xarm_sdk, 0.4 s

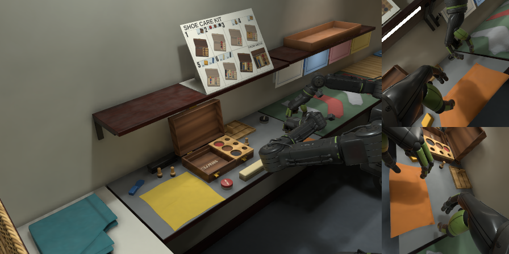R 555 -165 77, -9 -8 -99, 67 73 -12, 30, tips 15 24 124, 24 69 125, 6 69 125, -10 41 66, -21 39 60. L 482 -23 82, 29 -11 -95, -91 29 -31, 52, tips 15 -13 124, 24 -80 125, 6 -80 125, -10 -41 66, -22 -39 60. Base. Camera -309 1176 913, 69 -54 -48, -64 -77 -6
right.set_servo_cartesian([555.2, -165.3, 77.4, -173.2, -0.4, 137.2])
right.set_gripper_position(263)
right.move_thumb(15.0, 24.3, 124.3)
right.move_index(23.6, 68.8, 125.2)
right.move_middle(6.5, 69.3, 125.3)
right.move_ring(-9.7, 40.5, 65.8)
right.move_little(-21.0, 38.8, 60.0)
left.set_servo_cartesian([482.4, -23.4, 81.8, -161.8, -0.9, -107.8])
left.set_gripper_position(460)
left.move_thumb(15.3, -13.3, 124.0)
left.move_index(23.9, -80.1, 125.2)
left.move_middle(6.2, -80.4, 125.2)
left.move_ring(-10.2, -40.7, 65.7)
left.move_little(-21.6, -38.7, 59.5)
base.move(0.0, 0.0, 0.0)

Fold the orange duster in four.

right.set_servo_cartesian([545.8, -166.4, 74.1, -176.9, -0.7, 152.3])
right.set_gripper_position(267)
right.move_thumb(14.8, 23.9, 124.0)
right.move_index(24.0, 69.7, 125.8)
right.move_middle(6.4, 70.0, 125.2)
right.move_ring(-9.7, 40.7, 65.9)
right.move_little(-21.2, 39.2, 59.6)
left.set_servo_cartesian([455.0, -61.2, 72.0, -151.0, -0.7, -111.7])
left.set_gripper_position(462)
left.move_thumb(15.3, -13.2, 124.0)
left.move_index(23.8, -80.6, 125.1)
left.move_ring(-10.3, -40.8, 65.2)
left.move_little(-21.3, -38.7, 59.6)
base.move(0.1, 0.0, 0.0)
